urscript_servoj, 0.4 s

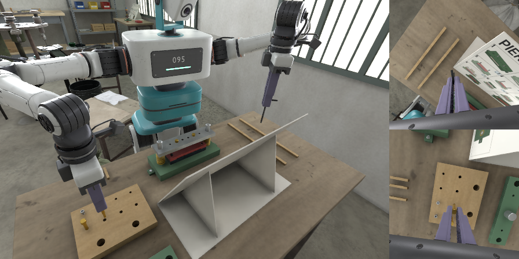R joints 103 61 -100 97 -84 91 -65, 471 -349 93, 0 0 -100, 98 17 0, 11. L joints 117 47 -89 105 113 -104 -64, 411 212 239, 1 0 -100, 83 -56 1, 4. Torso joints 309. Base. Camera 836 -284 539, -72 38 -58, 44 90 4
servoj([1.7933, 1.0691, -1.7438, 1.6857, -1.4659, 1.5799, -1.1371]) # right
rq_move(233) # right
servoj([2.0371, 0.8239, -1.5610, 1.8296, 1.9692, -1.8178, -1.1085]) # left
rq_move(247) # left
set_torso([0.309])
set_base([0.000, 0.000, 0.0000])

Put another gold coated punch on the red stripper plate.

servoj([1.8792, 0.9926, -1.6830, 1.8676, -1.3697, 1.6641, -0.8714]) # right
rq_move(255) # right
rq_move(255) # left
set_base([0.000, 0.000, 0.0001])
